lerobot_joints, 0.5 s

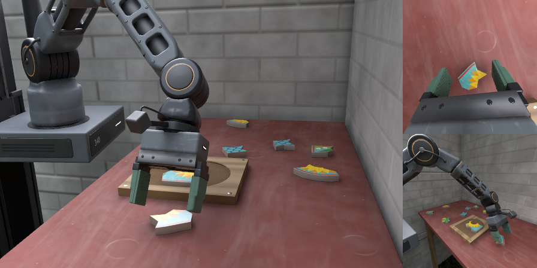R joints 40 47 85 134 -41 96, 442 -439 910, -12 -52 -85, -98 22 0, 82. Torso joints 519. Camera 563 -967 1176, -12 95 -29, 99 11 -3
{"j1.pos": 40.3, "j2.pos": 47.4, "j3.pos": 84.7, "j4.pos": 134.4, "j5.pos": -41.2, "j6.pos": 95.9, "grip.pos": 88, "t1.pos": 518.8}

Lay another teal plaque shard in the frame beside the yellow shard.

{"j1.pos": 40.1, "j2.pos": 49.1, "j3.pos": 84.2, "j4.pos": 133.8, "j5.pos": -40.9, "j6.pos": 96.8, "grip.pos": 88, "t1.pos": 518.8}
